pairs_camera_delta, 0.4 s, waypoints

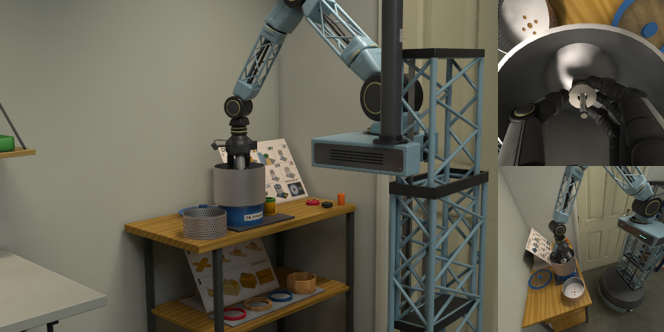R -33 59 2353, 2 98 18, -9 -18 98, 45, tips 0 -32 176, 30 19 177, 0 36 179, -30 18 177. Camera 569, -2 -99 -15

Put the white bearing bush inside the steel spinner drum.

position x=-1 y=+3 z=+0 rotation rx=+0.1 ry=+0.0 rz=+0.1 grip=-15 thumb thumb_x=+0 thumb_y=+16 thumb_z=-5 index index_x=+0 index_y=-6 index_z=-2 middle middle_x=+0 middle_y=-17 middle_z=-4 ring ring_x=+0 ring_y=-4 ring_z=-2
